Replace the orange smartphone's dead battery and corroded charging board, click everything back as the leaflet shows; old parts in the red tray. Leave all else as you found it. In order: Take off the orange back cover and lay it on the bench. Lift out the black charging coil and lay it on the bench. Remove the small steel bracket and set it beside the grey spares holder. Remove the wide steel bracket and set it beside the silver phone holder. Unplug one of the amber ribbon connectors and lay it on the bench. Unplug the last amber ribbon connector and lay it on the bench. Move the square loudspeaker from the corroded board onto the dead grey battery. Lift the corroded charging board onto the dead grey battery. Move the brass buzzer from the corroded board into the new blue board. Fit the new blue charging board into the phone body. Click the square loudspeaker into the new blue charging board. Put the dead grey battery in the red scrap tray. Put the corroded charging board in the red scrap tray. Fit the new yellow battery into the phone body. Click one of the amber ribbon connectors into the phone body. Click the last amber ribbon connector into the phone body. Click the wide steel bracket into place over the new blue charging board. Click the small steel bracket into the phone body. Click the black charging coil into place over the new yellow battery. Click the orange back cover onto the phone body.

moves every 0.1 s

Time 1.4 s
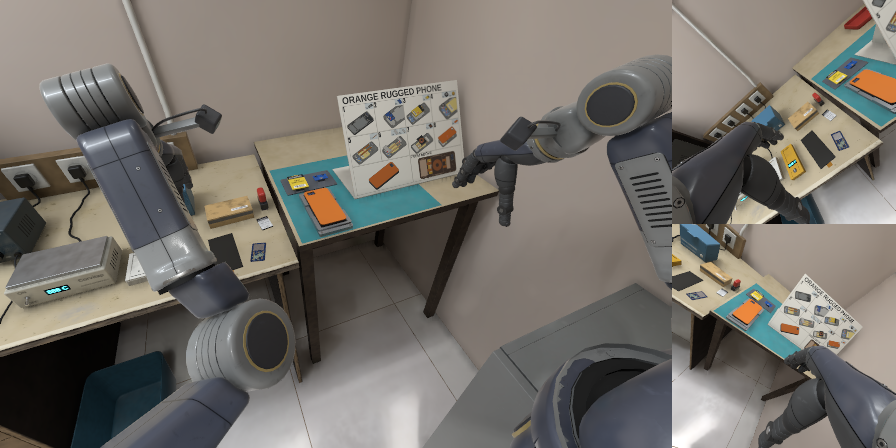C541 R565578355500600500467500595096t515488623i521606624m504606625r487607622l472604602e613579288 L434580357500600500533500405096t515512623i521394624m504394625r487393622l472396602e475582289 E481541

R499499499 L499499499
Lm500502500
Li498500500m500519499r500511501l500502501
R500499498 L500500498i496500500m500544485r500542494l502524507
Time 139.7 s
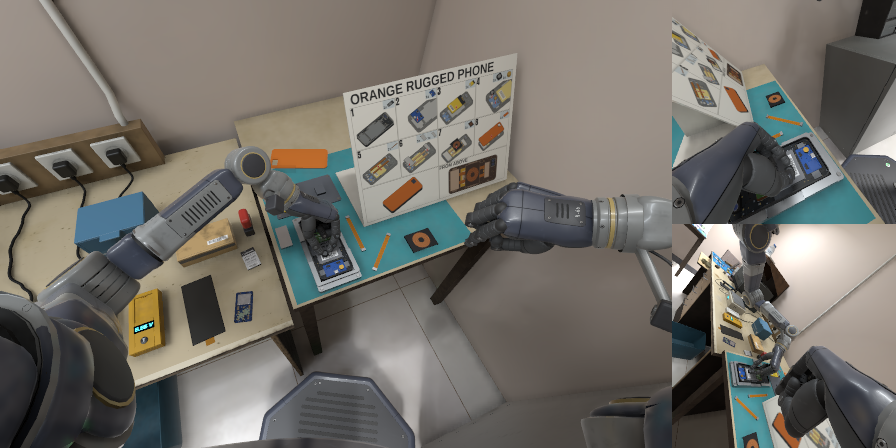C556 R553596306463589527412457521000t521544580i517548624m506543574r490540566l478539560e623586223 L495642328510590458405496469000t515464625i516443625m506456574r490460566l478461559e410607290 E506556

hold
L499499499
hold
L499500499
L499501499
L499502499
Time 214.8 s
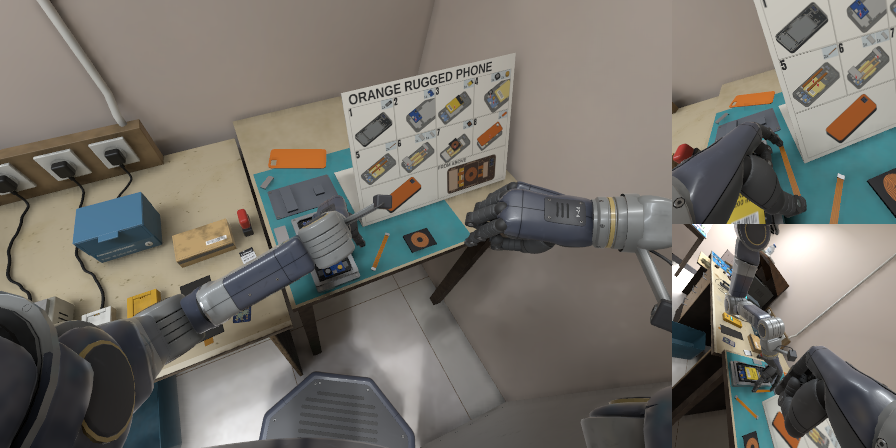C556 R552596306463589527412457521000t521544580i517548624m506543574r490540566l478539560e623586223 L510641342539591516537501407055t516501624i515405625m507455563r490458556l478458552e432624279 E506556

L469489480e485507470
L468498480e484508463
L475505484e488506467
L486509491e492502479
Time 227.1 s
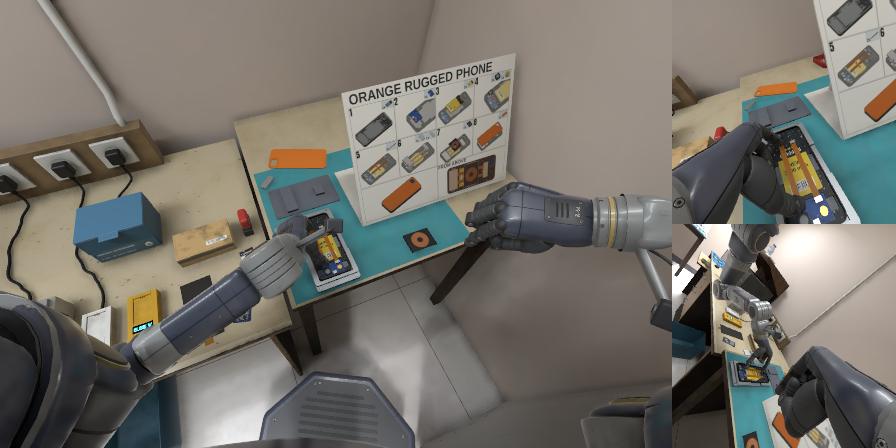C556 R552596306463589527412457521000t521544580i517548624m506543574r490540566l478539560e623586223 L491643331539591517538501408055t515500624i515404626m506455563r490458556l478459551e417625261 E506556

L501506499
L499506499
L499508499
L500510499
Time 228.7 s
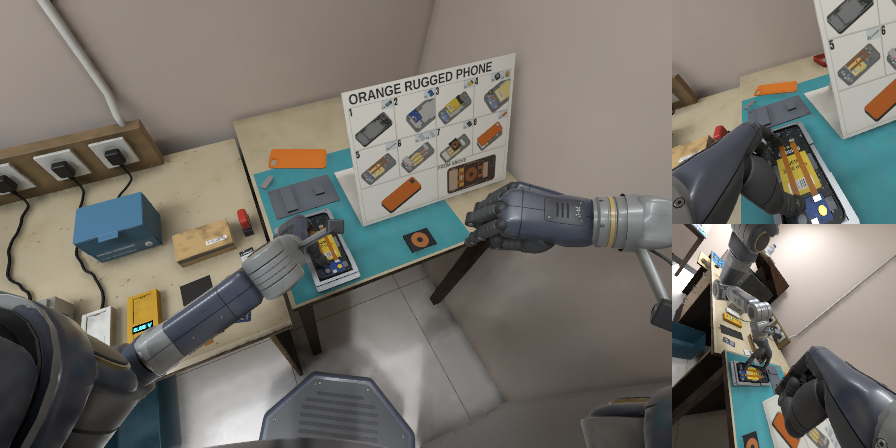C556 R552596306463589527412457521000t521544580i517548624m506543574r490540566l478539560e623586223 L491643331539591517539500408055t515500624i515404626m506455563r490458556l478459551e418625260 E506556

hold
L499500499
L499501499
hold
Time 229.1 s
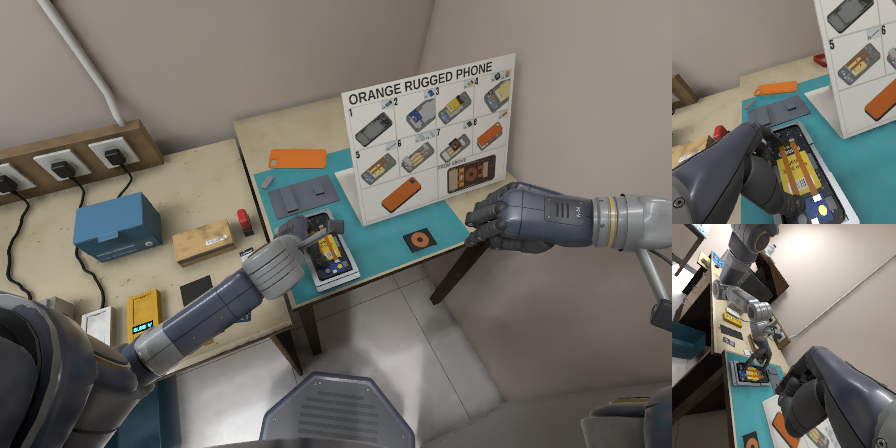C556 R552596306463589527412457521000t521544580i517548624m506543574r490540566l478539560e623586223 L491643331539591517539500408055t515499624i515404626m506455563r490458556l478459551e417625260 E506556

hold
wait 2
Lr500499500l500499500
L499498499t500492501i501509501m500501502r500500501l500500501
L499497499t500500502i500501501m500502506r500501502l501501503
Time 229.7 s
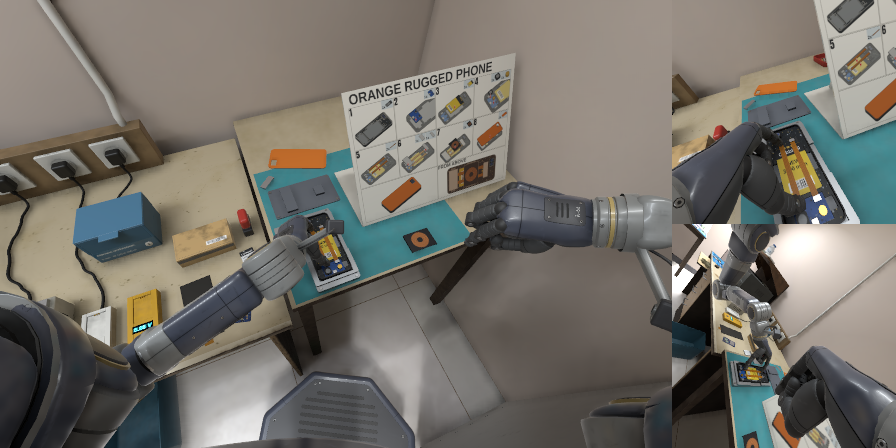C556 R552596306463589527412457521000t521544580i517548624m506543574r490540566l478539560e623586223 L491643331539591517539500408055t515500624i515405626m506455564r490458557l478458551e417625260 E506556

L500496499t500508500i500495499m500500508r500502505l501502507
L500494499t500509499i500493499m500501509r500501505l500502505
L499493499m500500506l500501503
Lr500500502l500500502
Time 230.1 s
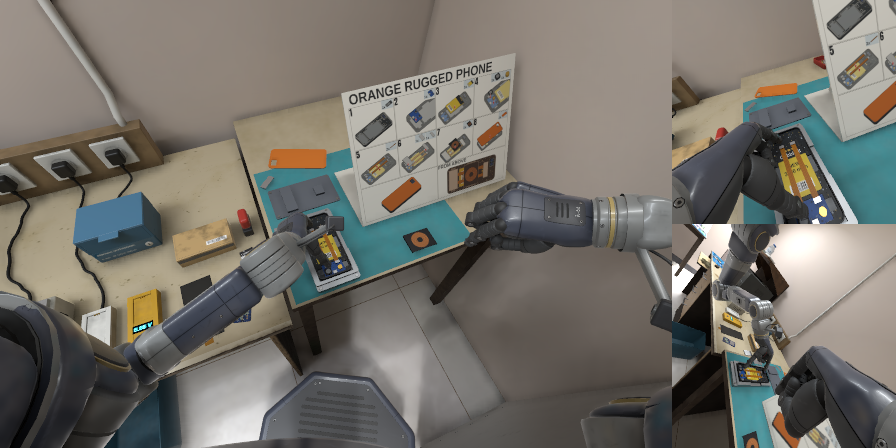C556 R552596306463589527412457521000t521544580i517548624m506543574r490540566l478539560e623586223 L491641331539591517539500408066t515508624i515398625m506457573r490459562l478461557e419625261 E506556

Lr500500502
Lr500500502
Lr500500502l500500502
L499499499t500494500i500505500r500500503
L494496500t500486500i500513500
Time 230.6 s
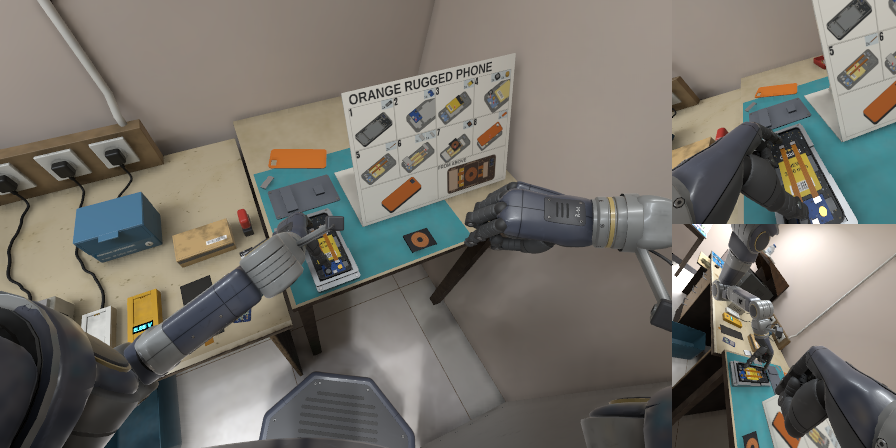C556 R552596306463589527412457521000t521544580i517548624m506543574r490540566l478539560e623586223 L491641331539591516538500408062t516505624i515401625m506456574r490459565l478461560e419625261 E506556

L488494503i500513500l501500500
L477496506t500488500i500512500
L467498508t500487500i500513500
L460499510500501500500t500491500i501509500r500500499
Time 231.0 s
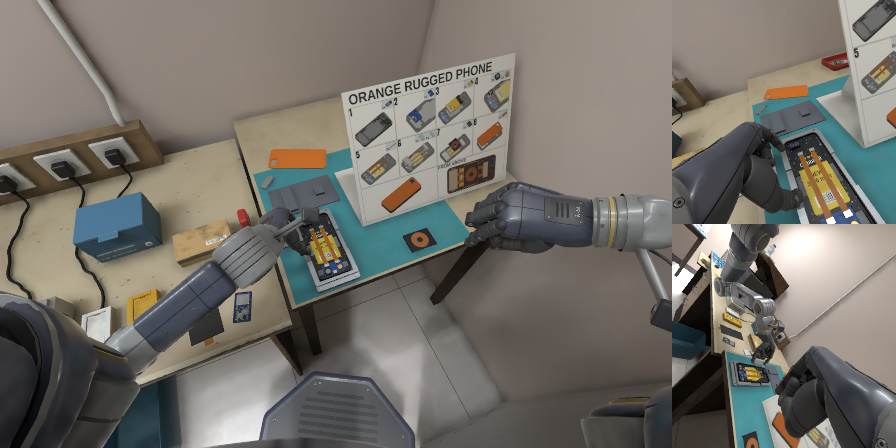C556 R552596306463589527412457521000t521544580i517548624m506543574r490540566l478539560e623586223 L480639334539591517538500408036t515489624i515419625m506456574r490459566l479461559e411622259 E506556

L459500511t500497500i500502500r500501500
L464504509500501500500t499500500i500502500
L473509507t500489499i500513499m500500499r500500499l500500499e481485488
L484511504t500498500i500502500m500500501r500499500l500501500
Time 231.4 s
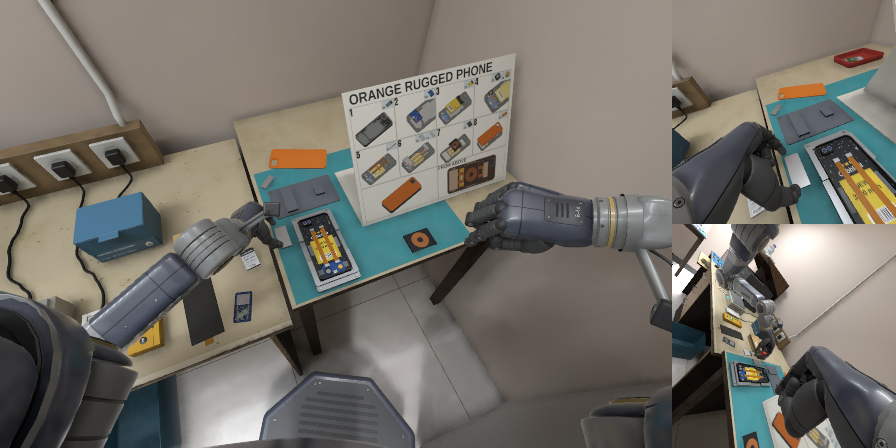C556 R553596306463589527412457521000t521544580i517548624m506543574r490540566l478539560e623586223 L466642339539591516537500407026t515482624i515427625m506456573r490460566l479461559e400614253 E506556

L493510501t500493499i500506499m499500500
L498506499t500503500i500494500m500500501r500500501l500500501
hold
hold
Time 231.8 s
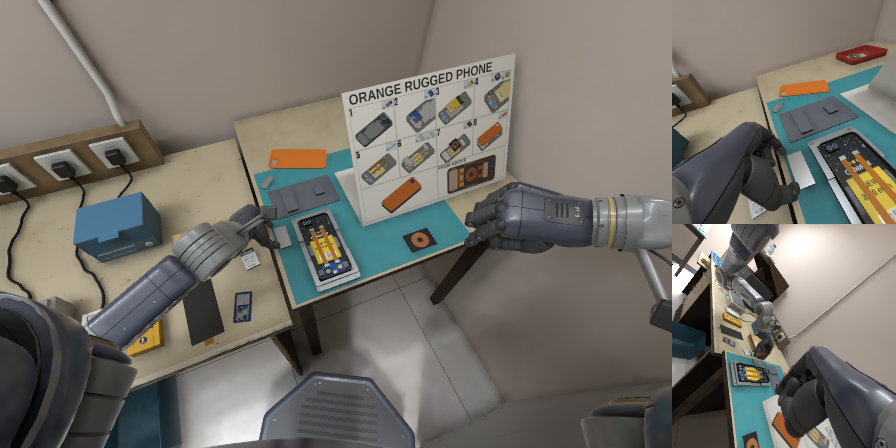C556 R552596306463589527412457521000t521544580i517548624m506543574r490540566l478539560e623586223 L465644339539591516537500407028t515483624i515423625m506456574r490460566l479461560e399613251 E506556

hold
L507500502
L513500504
L512503503
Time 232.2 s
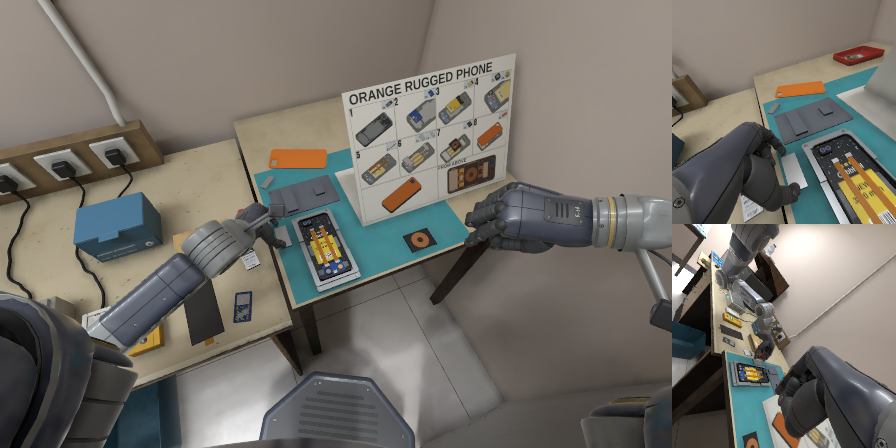C556 R553596306463589527412457521000t521544580i517548624m506543574r490540566l478539560e623586223 L469644340539591516537500407029t515484624i515422625m506456574r490460566l479461560e402615253 E506556

L508507502501501500500
L504507501
L500504499500500500500
L499503499
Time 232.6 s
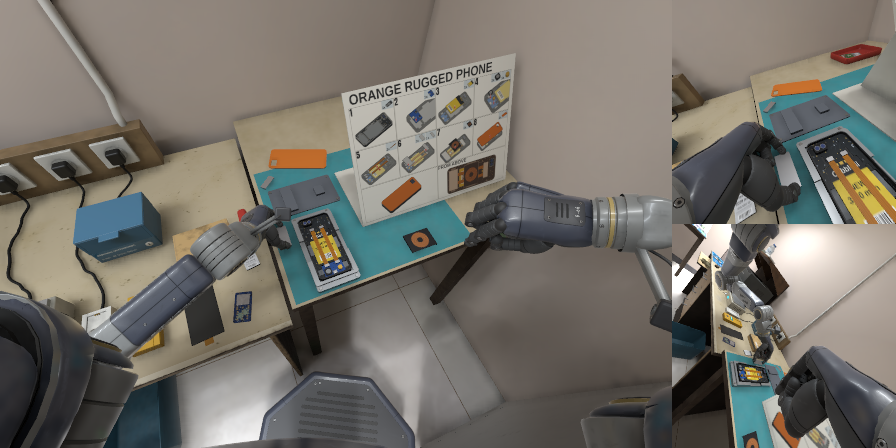C556 R553596306463589527412457521000t521544580i517548624m506543574r490540566l478539560e623586223 L470647340539591516536501407029t515484624i515422625m506456574r490460566l479461560e403616254 E506556

L499503499
hold
Lt500501501
Li499500501
hold
Lt499496500i499503501
Lt500494500i500505500
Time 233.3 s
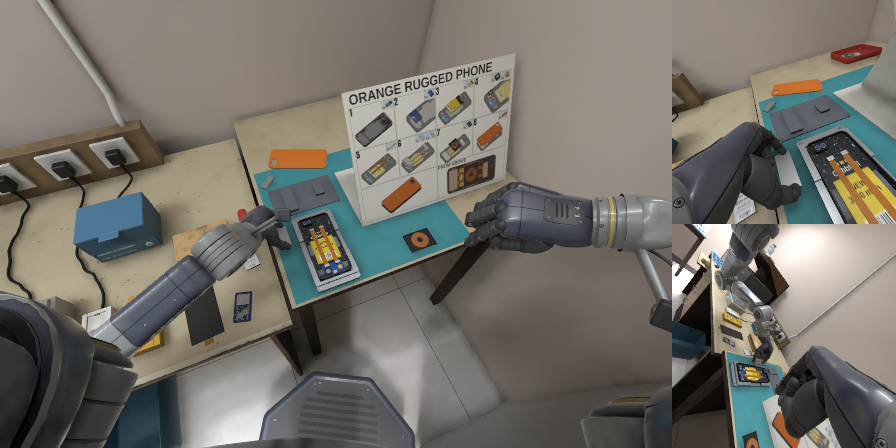C556 R552596306463589527412457521000t521544580i517548624m506543574r490540566l478539560e623586223 L470647340539591516536501407030t515484625i515423626m506456574r490460566l479461560e403616254 E506556

L500502500i500506500
Lt500494499i500507499
Li500507499
Lt499495500i500502500
Lt499499500i500503500
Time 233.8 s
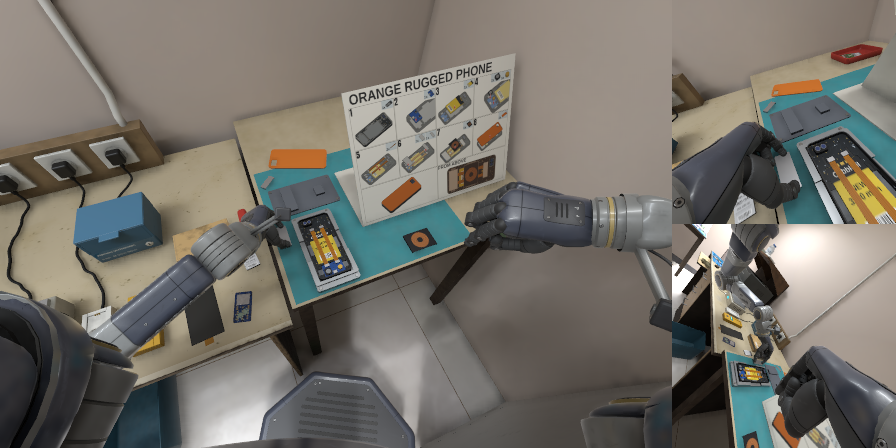C556 R553596306463589527412457521000t521544580i517548624m506543574r490540566l478539560e623586223 L470647341539591516537501407025t516481624i515425626m506456574r490460566l479461560e403617254 E506556

Lt500495499i501507499m500500499r500500499l500500499
Lt500491498i501512498m500500497r500500497l500500497
Lt500488498i501514497l501500497
Lt500488498m500500497r500500497
Lm500500497r500500497l501499497
Lm500500497
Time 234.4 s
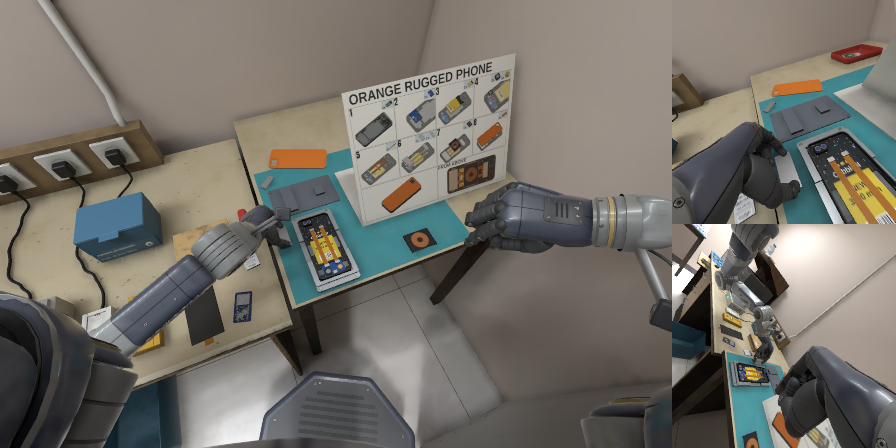C556 R552596306463589527412457521000t521544580i517548624m506543574r490540566l478539560e623586223 L470647341539591516537501407025t516481624i515426626m507456570r490460563l479461556e403617254 E506556

Lm500500497r500500497
Lm500500497r500500497l500500498
L500502498
L500501498m500500497r500499497l500500498
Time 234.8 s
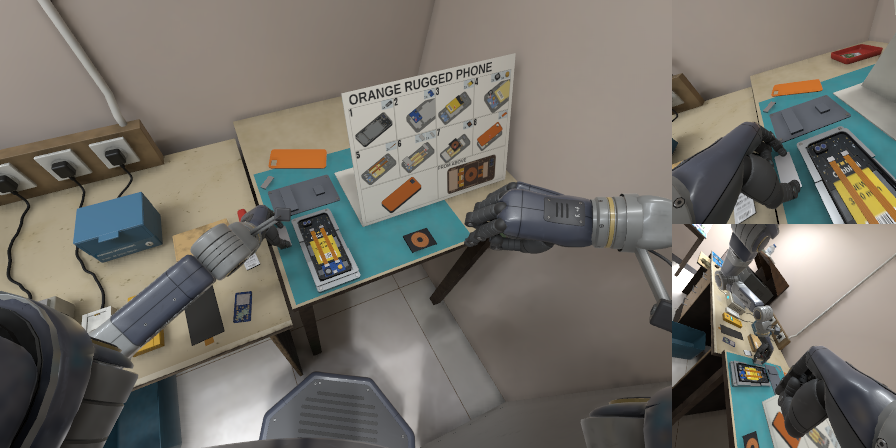C556 R552596306463589527412457521000t521544580i517548624m506543574r490540566l478539560e623586223 L470647341539591516536501407025t516480624i515426626m507456567r491460559l479460553e403616254 E506556

L500500499
L500499499m500500497l500499498
L500497499m500499498r499499499
L500494499t500492499i501509499r499499499
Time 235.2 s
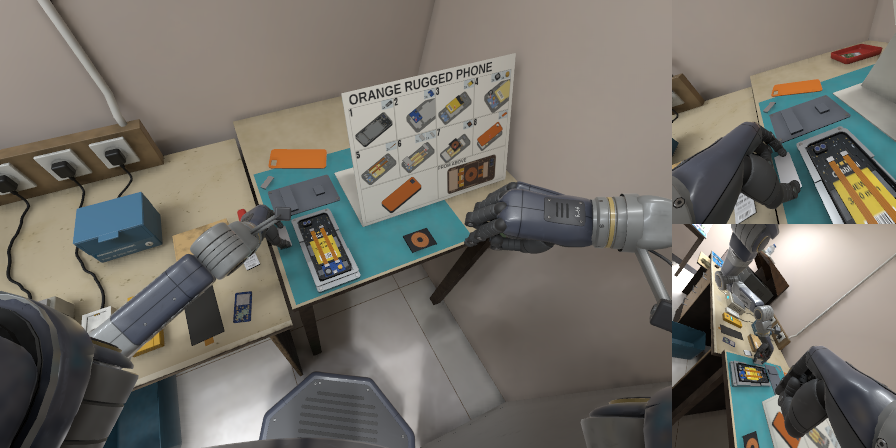C556 R552596306463589527412457521000t521544580i517548624m506543574r490540566l478539560e623586223 L470646340539591516536501407025t516481625i515426626m507456563r490459557l479459551e403616254 E506556

L500491498t500495499i501506499m500499500
L503483496m500500502r500499501l500500501
L508477494500501500500r500500502l500500502
L508483494500506500500m500501503
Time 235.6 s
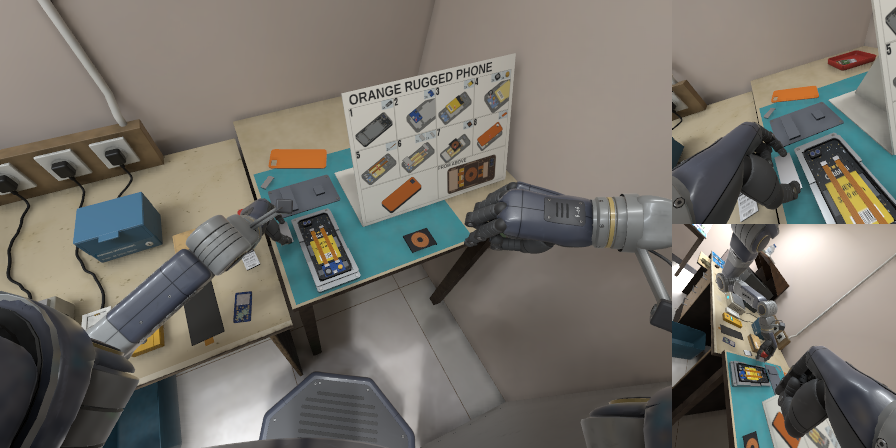C556 R553596306463589527412457521000t521544580i517548624m506543574r490540566l478539560e623586223 L472640339539591516536501407026t516481624i515426625m507455565r490458558l478459552e404617256 E506556

L506492495500512500500
L505496496500516500500r500500501e481483505
L505497496500517499500l501501501e480480507
L508499494500518499500e481480507
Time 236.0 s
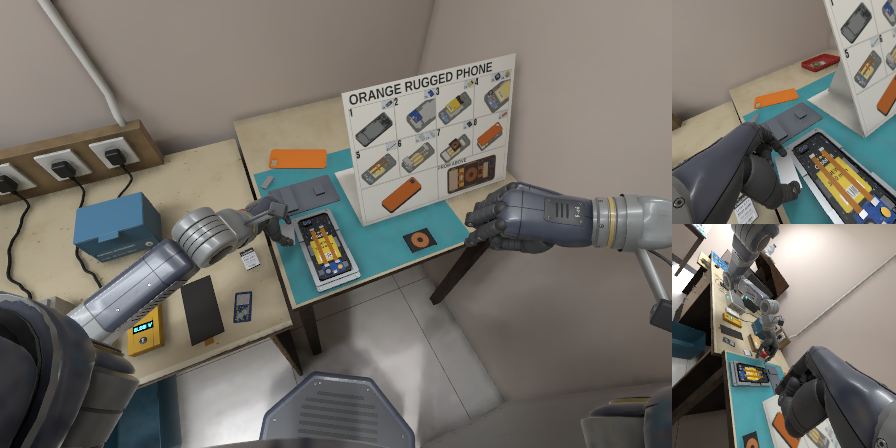C556 R553596306463589527412457521000t521544580i517548624m506543574r490540566l478539560e623586223 L475638337542591505512501401025t516482624i515426625m507456567r490458559l478459554e397610259 E506556

L510499493501519500500t500493499i501506499
L511499492500518500500t499494499
L511499492500518500500i500506499
L511500492500518499500t500494499
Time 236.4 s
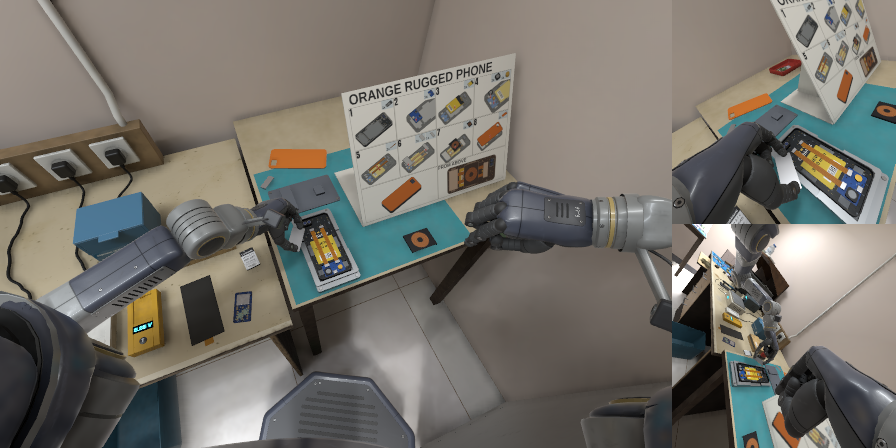C556 R552596306463589527412457521000t521544580i517548624m506543574r490540566l478539560e623586223 L480637333541591494483501401025t515482624i515426625m507456567r490458559l479460554e391602264 E506556

L512500492500518499500t500493499
L512499492500518500500t501494499
L512499492500519500500t500494499
L512500492500519499500
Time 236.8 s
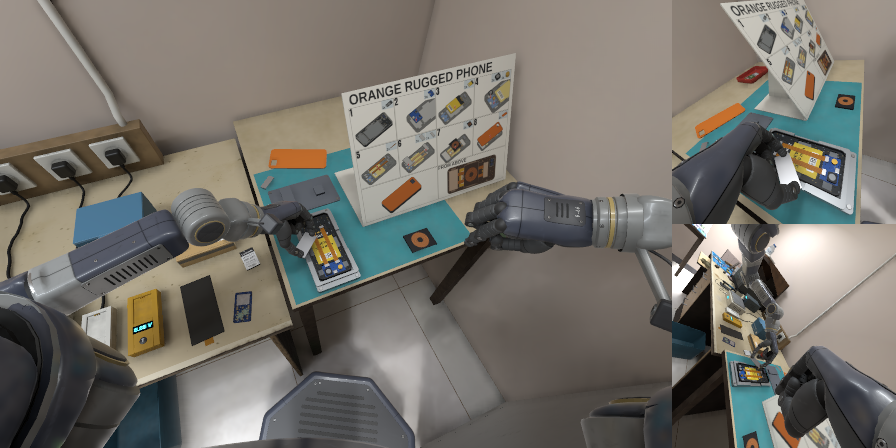C556 R552596306463589527412457521000t521544580i517548624m506543574r490540566l478539560e623586223 L486638330538591482456501410025t515482624i515426625m507456567r490458559l479460554e388593272 E506556

L512500492500518499500t500493499
L513499491500518500500t500494499
L513499491500518500500e504488521
L512500491500518500500
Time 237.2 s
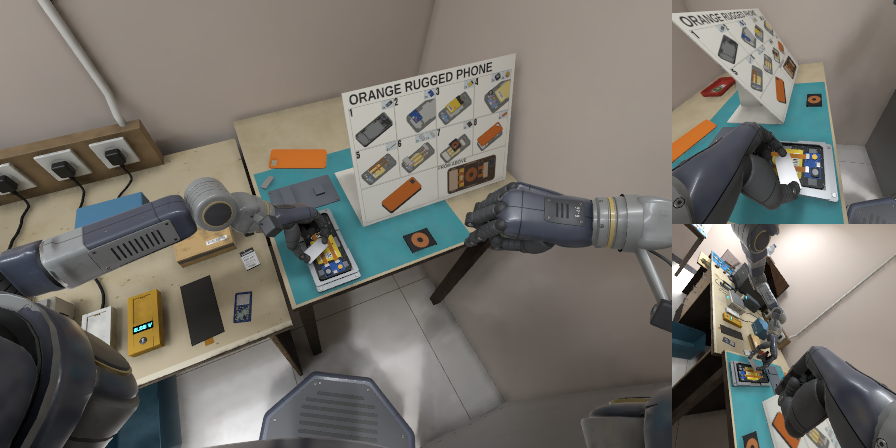C556 R552596306463589527412457521000t521544580i517548624m506543574r490540566l478539560e623586223 L491638326532591472433501425025t515482624i515426625m507456567r490458559l479460554e389587281 E506556

L512500492500518500500
L512499492500518500500
L510500493500519499500
L508500494501519499500
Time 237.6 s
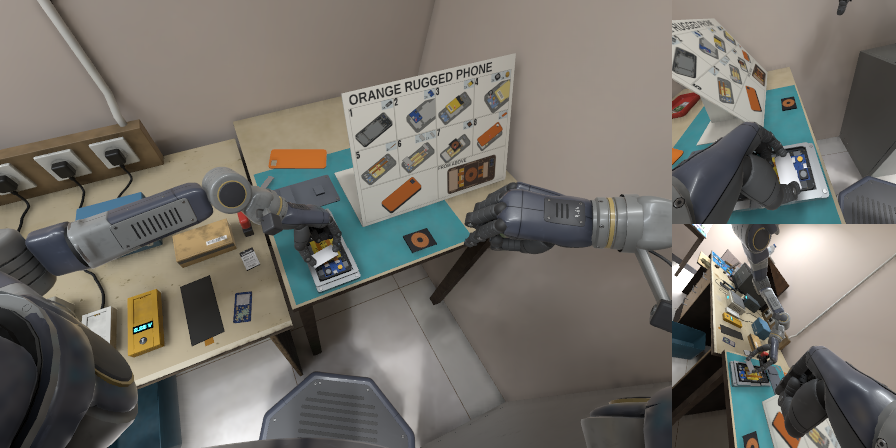C556 R552596306463589527412457521000t521544580i517548624m506543574r490540566l478539560e623586223 L495638323524590465417501444025t515482624i515426625m507456567r490458559l479460554e393587288 E506556

L507500495501517500500
L507501495500514500500
L508503494500510500500
L507507494500505500500e507501508
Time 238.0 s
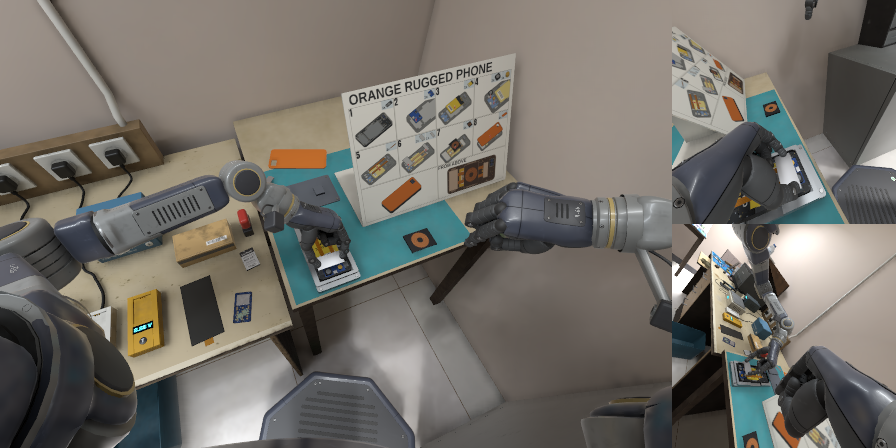C556 R552596306463589527412457521000t521544580i517548624m506543574r490540566l478539560e623586223 L499639320516591461407501464025t515482624i515426625m507456567r490458559l479460554e398589293 E506556

L506509494
L503506496
hold
hold
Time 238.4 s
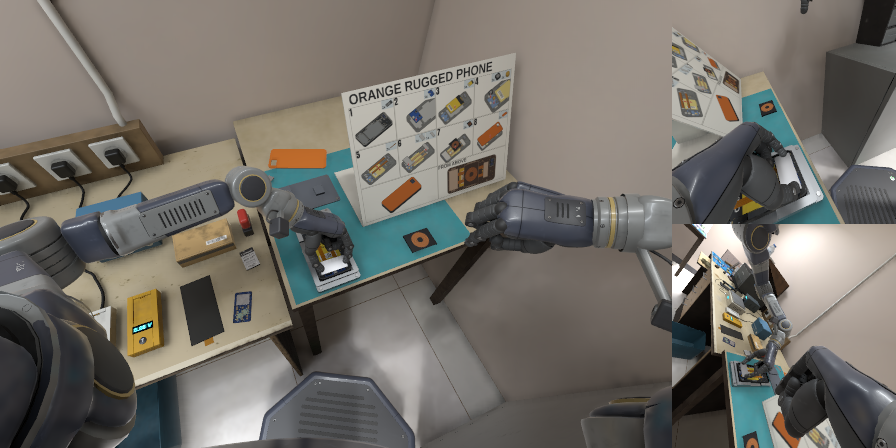C556 R552596306463589527412457521000t521544580i517548624m506543574r490540566l478539560e623586223 L500641319516591461407501464025t515482624i515426625m507456567r490458559l479460554e399589294 E506556

L500501499500498500500
L500503499500497500500
L500505499
L500506499
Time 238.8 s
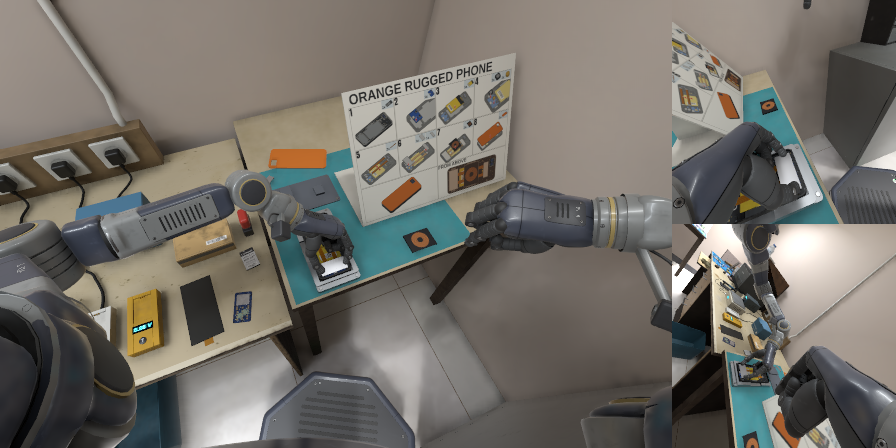C556 R552596306463589527412457521000t521544580i517548624m506543574r490540566l478539560e623586223 L500643319517591461408501462025t515482624i515427625m507456567r490458559l479460554e399590294 E506556

L500507500
L499508500500501500500t500493499i501506499
L499510499t500491499i501507499
L499511499500502501500t499490499i500508499m500499499r500500499l500499499
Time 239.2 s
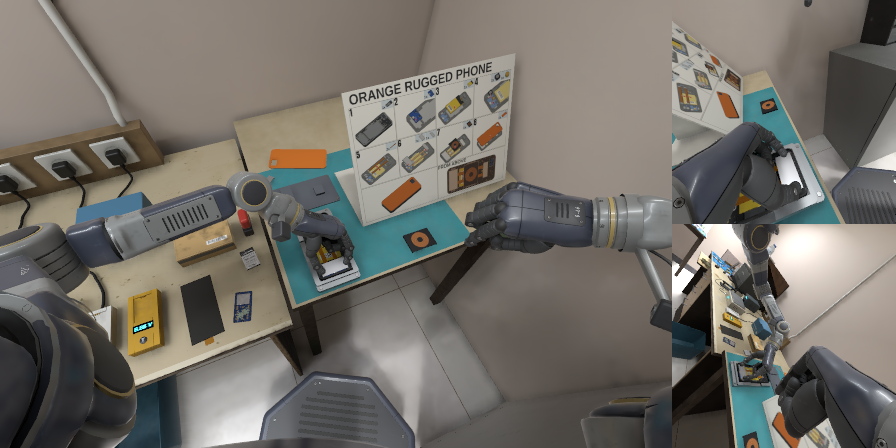C556 R553596306463589527412457521000t521544580i517548624m506543574r490540566l478539560e623586223 L501644320518590461407502462026t517483624i516427625m507456567r490458559l479460554e400592294 E506556

L498511498t499488499i500509499m500499498r500499498l500499498
L498510498t498487498i500510498m500500497r500499497
L498507498500499501500t498486498i500511498m500500497l500499498
L499503497
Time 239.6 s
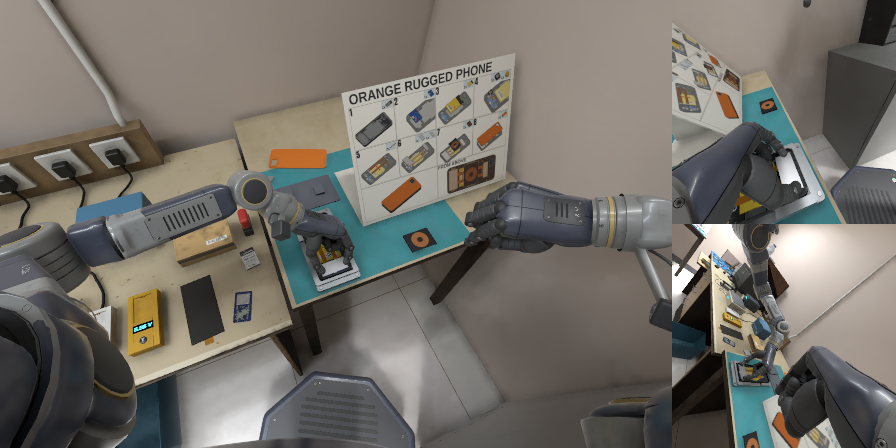C556 R552596306463589527412457521000t521544580i517548624m506543574r490540566l478539560e623586223 L500643320517590461407502463026t517482624i516427625m507456563r490457557l478458551e400591294 E506556

L499500497
L499498498500499500500
L499497498
L500496499t500489498i502510498r500499499
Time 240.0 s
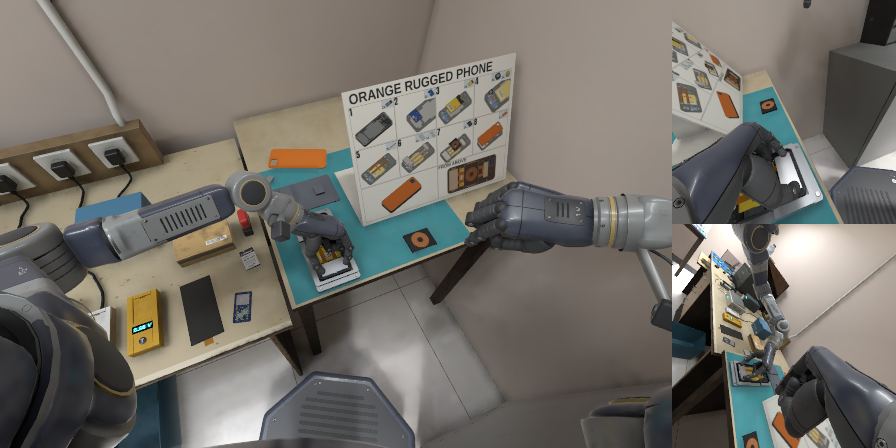C556 R552596306463589527412457521000t521544580i517548624m506543574r490540566l478539560e623586223 L500643319517590461408501462026t515481624i514426625m507455563r490457556l478458551e399591293 E506556

Lt500493499i501507499
Lt500494499i501506499m500500502r500500501l501501501
Lt500493499i501507499r500501502
Lt500494499i501506499m500500503l501501502
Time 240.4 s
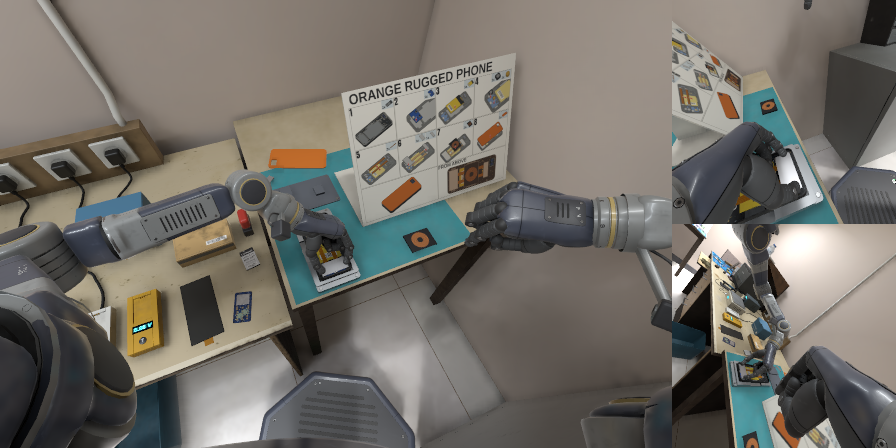C556 R552596306463589527412457521000t521544580i517548624m506543574r490540566l478539560e623586223 L500642319517590461408501462026t516482624i515426625m507455564r490457557l479459552e399591293 E506556

Lr500501502
L499501499t499496500i500503500m500501503
L499502499t499499500i500499500m500501505r500500502l500501502
Lt499502500i500497500m500500506r500502507l500501505
Li500496500m500500506l500501505
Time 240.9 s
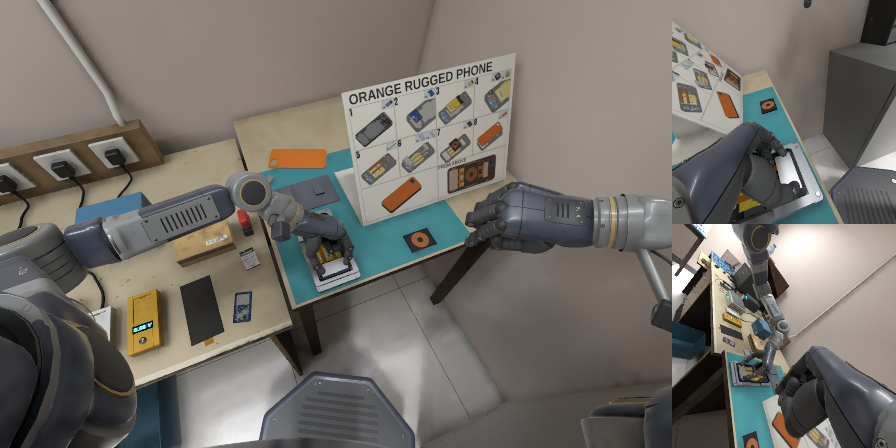C556 R552596306463589527412457521000t521544580i517548624m506543574r490540566l478539560e623586223 L500643319517590461408501462025t515481624i515426626m507457569r490458560l479460554e399591293 E506556

L500498499t500503500i500497500
L500496499t500501500l500500502
L500494499
L499493499e499493503
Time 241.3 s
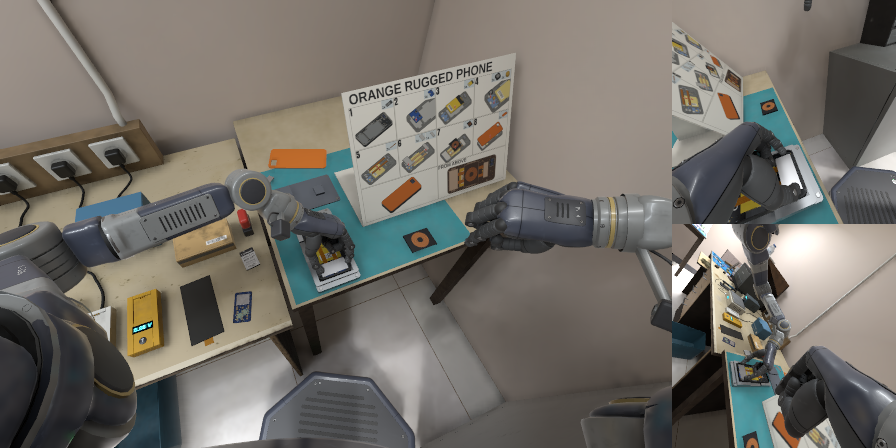C556 R552596306463589527412457521000t521544580i517548624m506543574r490540566l478539560e623586223 L500641319517590461408501462029t515484624i515423626m506456574r490460566l479461559e399591293 E506556

L499495499e499494503
Le500498501
hold
hold
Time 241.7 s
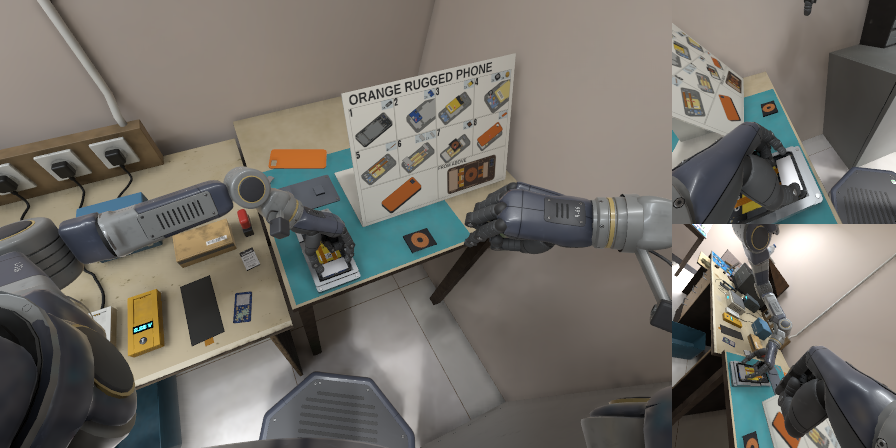C556 R552596306463589527412457521000t521544580i517548624m506543574r490540566l478539560e623586223 L500641319517590461407501462029t515484624i515423626m506456574r490460566l479460559e399589294 E506556

L495497505t500495500i500504500
L490495511501499500500i500505500
L485496518501494500500t500495500i500505500
L481498523500489500500t500493499i500507499
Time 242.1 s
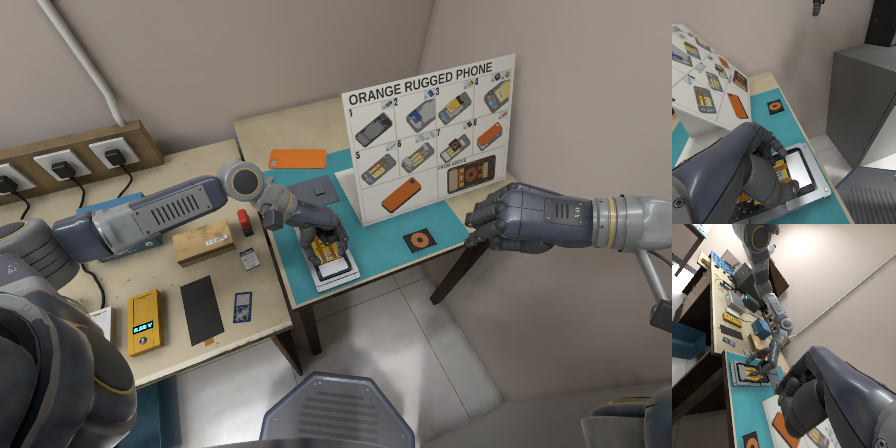C556 R552596306463589527412457521000t521544580i517548624m506543574r490540566l478539560e623586223 L498639323518591462408502461023t515480624i515426626m507456574r490460566l479460559e397589292 E506556

L475499530500487500500t500499500i500501500
L470500537500487500500e493497493
L468500539500487500500e494496496
L468500540500486501500e496497497
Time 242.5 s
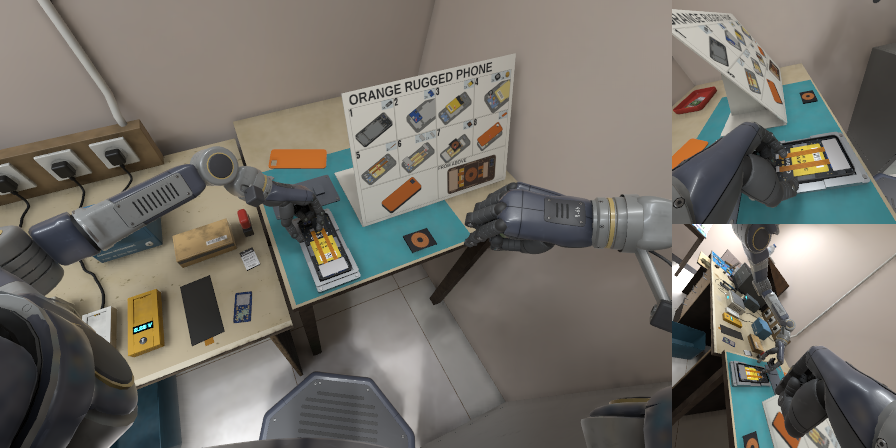C556 R553596306463589527412457521000t521544580i517548624m506543574r490540566l478539560e623586223 L485639340526590466419501441020t515478624i515428625m507456574r490460566l479460559e394588289 E506556

L469499539500486501500e498498499
L469499539500487500500e500498501
L468500539501487500500e501498503
L468500539501486500500e502497505
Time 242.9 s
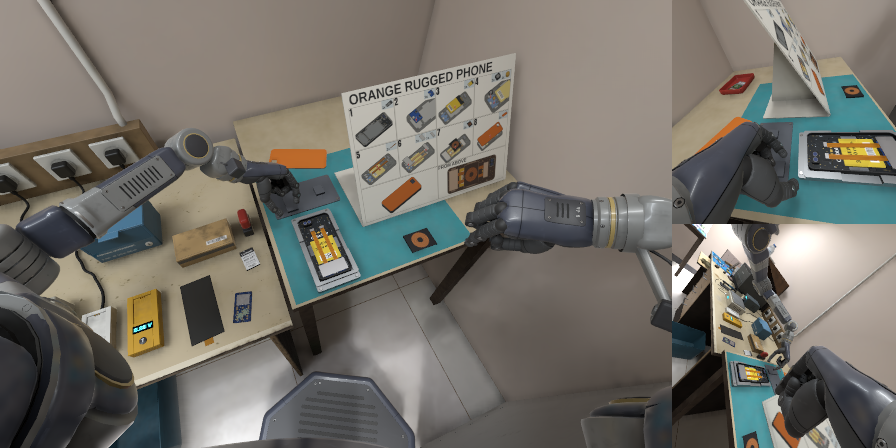C556 R552596306463589527412457521000t521544580i517548624m506543574r490540566l478539560e623586223 L471639358532591472433501426021t515478624i515428626m507456574r490460566l479460559e394587289 E506556

L469499539500486500500e503497506
L470499539500486500500e505496509
L470500538501486501500
L471500536501487501500
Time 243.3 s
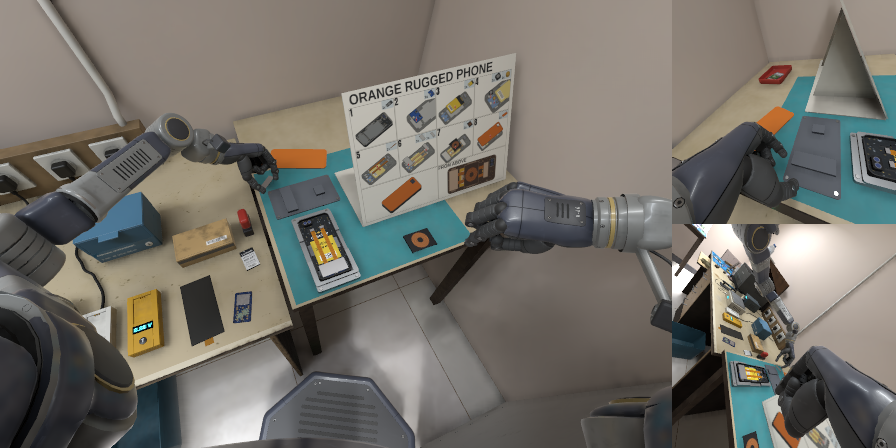C556 R552596306463589527412457521000t521544580i517548624m506543574r490540566l478539560e623586223 L458639375537591479450501413021t515478624i515428626m507456574r490460566l479460559e396585293 E506556

L476504528500489500500
L484507520500492500500
L491510511
L496511504
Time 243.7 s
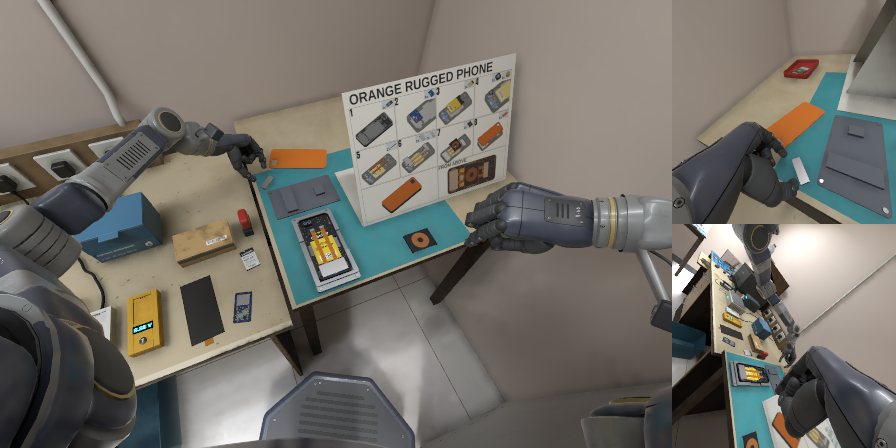C556 R553596306463589527412457521000t521544580i517548624m506543574r490540566l478539560e623586222 L450641385539590483460500408021t515478624i515428626m507456574r490460566l479460559e399586296 E506556

L499508500
hold
hold
hold
hold
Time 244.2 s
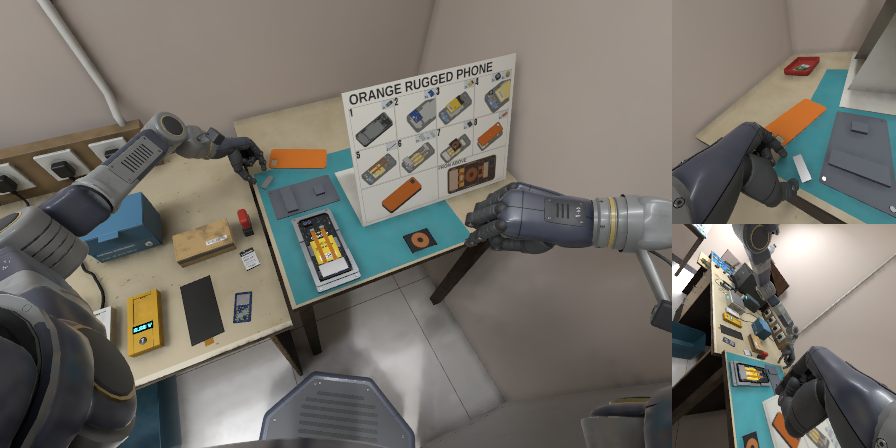C556 R552596306463589527412457521000t521544580i517548624m506543574r490540566l478539560e623586222 L450644386539591484460501408021t515478624i515428626m507456574r490460566l479460559e400587296 E506556

L507499496
L513499493500501500500e499498500
L514503493500502500500e501500501
L510505495e502503501
